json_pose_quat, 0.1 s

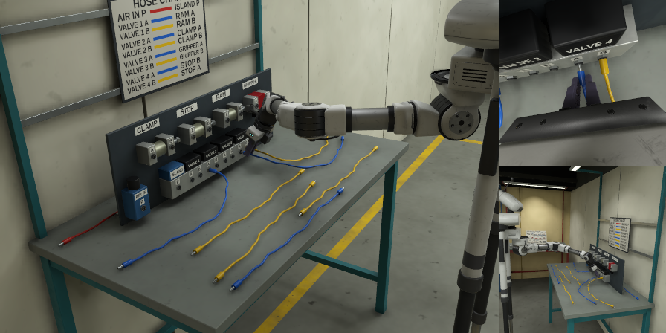R 933 -65 63, 49 0 -87, 0 -100 0, 12. Base. Camera -53 1337 769, 53 -75 -41, -83 -56 -4
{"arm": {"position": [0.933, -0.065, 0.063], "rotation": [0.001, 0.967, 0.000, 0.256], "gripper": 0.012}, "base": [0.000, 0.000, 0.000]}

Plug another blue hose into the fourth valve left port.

{"arm": {"position": [0.936, -0.065, 0.063], "rotation": [0.001, 0.966, 0.000, 0.257], "gripper": 0.000}}
